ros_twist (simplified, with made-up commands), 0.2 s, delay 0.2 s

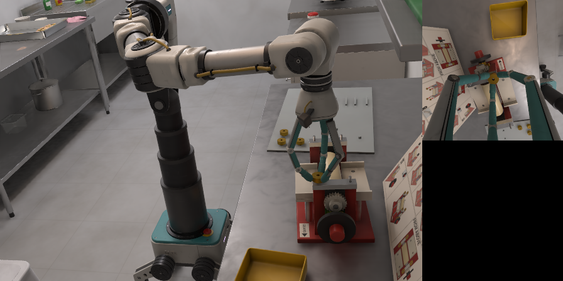R 557 -605 176, 0 0 -100, -72 69 0, 21, tips 0 -14 199, 15 9 200, -16 9 200. Base. Camera 590 -1459 727, -26 85 -46, 97 22 -13

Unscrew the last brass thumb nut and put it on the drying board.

twist: {linear: {x: -0.001, y: 0.008, z: 0.000}, angular: {x: 0.03, y: -0.01, z: 2.10}}
gripper: {position: 0.006}
thumb: {thumb_x: 0.000, thumb_y: 0.000, thumb_z: 0.000}
index: {index_x: 0.000, index_y: 0.000, index_z: 0.000}
middle: {middle_x: 0.000, middle_y: 0.000, middle_z: 0.000}
cmd_vel: {linear: {x: 0.000, y: 0.000}, angular: {z: 0.00}}
